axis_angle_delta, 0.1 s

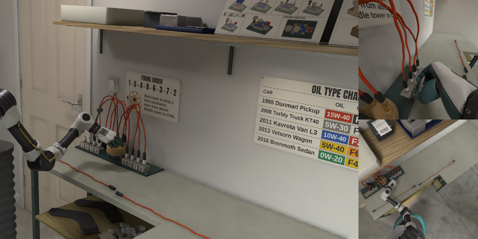R 547 -452 926, 59 -25 -77, -27 -96 10, 15, tips 15 26 124, 15 68 125, 6 43 74, -10 40 66, -21 39 59. Base. Camera -1206 -1438 1595, 91 34 -25, 36 -93 6

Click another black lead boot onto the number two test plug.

position: -0.9 0.2 0.3; rotation: 0.02 0.07 1.00 10.5; gripper: 1.5; thumb: 0.0 0.0 0.0; index: 0.0 0.0 0.0; middle: 0.0 0.0 0.0; ring: 0.0 0.0 0.0; little: 0.1 0.0 0.0
base: 0.0 0.0 0.0
